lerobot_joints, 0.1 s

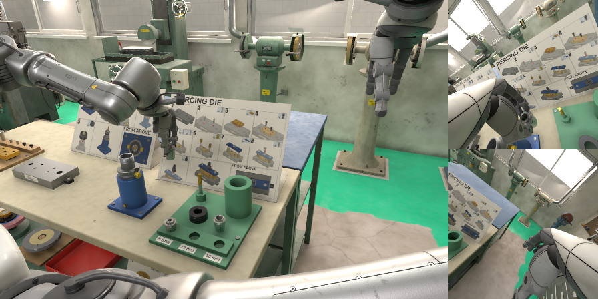R joints 81 92 -35 86 -88 96 -163, 545 -441 1250, 0 0 -100, 100 0 0, 104, tips 9 -10 133, 25 112 135, 7 113 135, -11 113 131. L joints 107 47 -85 120 75 -92 117, 607 37 1053, 1 -1 -100, -93 -36 -1, 23, tips 15 -28 134, 26 -67 135, 7 -67 135, -11 -46 60. Torso joints 624. Base. Camera -2 -413 1400, 81 38 -44, 41 -91 -3
{"right_j1.pos": 80.6, "right_j2.pos": 92.2, "right_j3.pos": -34.7, "right_j4.pos": 85.7, "right_j5.pos": -88.0, "right_j6.pos": 96.3, "right_j7.pos": -163.5, "right_grip.pos": 100, "right_thumb_x.pos": 8.8, "right_thumb_y.pos": -10.0, "right_thumb_z.pos": 133.1, "right_index_x.pos": 24.9, "right_index_y.pos": 112.3, "right_index_z.pos": 134.9, "right_middle_x.pos": 6.5, "right_middle_y.pos": 112.7, "right_middle_z.pos": 135.3, "right_ring_x.pos": -11.4, "right_ring_y.pos": 113.1, "right_ring_z.pos": 131.3, "left_j1.pos": 107.4, "left_j2.pos": 46.5, "left_j3.pos": -85.1, "left_j4.pos": 120.3, "left_j5.pos": 74.9, "left_j6.pos": -92.4, "left_j7.pos": 117.2, "left_grip.pos": 23, "left_thumb_x.pos": 14.8, "left_thumb_y.pos": -27.5, "left_thumb_z.pos": 133.9, "left_index_x.pos": 25.6, "left_index_y.pos": -67.2, "left_index_z.pos": 135.2, "left_middle_x.pos": 6.7, "left_middle_y.pos": -66.9, "left_middle_z.pos": 135.0, "left_ring_x.pos": -10.8, "left_ring_y.pos": -46.2, "left_ring_z.pos": 60.2, "t1.pos": 623.9, "forward.pos": 0.0, "left.pos": 0.0, "turn_left.pos": 0.0}

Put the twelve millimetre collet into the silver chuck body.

{"right_j1.pos": 80.5, "right_j2.pos": 92.2, "right_j3.pos": -34.7, "right_j4.pos": 85.7, "right_j5.pos": -88.0, "right_j6.pos": 96.2, "right_j7.pos": -163.5, "right_grip.pos": 100, "right_thumb_x.pos": 8.8, "right_thumb_y.pos": -9.9, "right_thumb_z.pos": 133.1, "right_index_x.pos": 24.9, "right_index_y.pos": 112.2, "right_index_z.pos": 134.9, "right_middle_x.pos": 6.5, "right_middle_y.pos": 112.7, "right_middle_z.pos": 135.4, "right_ring_x.pos": -11.4, "right_ring_y.pos": 113.0, "right_ring_z.pos": 131.4, "left_j1.pos": 109.0, "left_j2.pos": 48.8, "left_j3.pos": -84.6, "left_j4.pos": 121.4, "left_j5.pos": 80.5, "left_j6.pos": -98.2, "left_j7.pos": 124.4, "left_grip.pos": 8, "left_thumb_x.pos": 13.8, "left_thumb_y.pos": -47.5, "left_thumb_z.pos": 128.9, "left_index_x.pos": 23.9, "left_index_y.pos": -57.2, "left_index_z.pos": 132.0, "left_middle_x.pos": 6.2, "left_middle_y.pos": -57.5, "left_middle_z.pos": 131.0, "left_ring_x.pos": -10.7, "left_ring_y.pos": -45.4, "left_ring_z.pos": 60.7, "t1.pos": 624.1, "forward.pos": 0.1, "left.pos": 0.0, "turn_left.pos": 0.0}
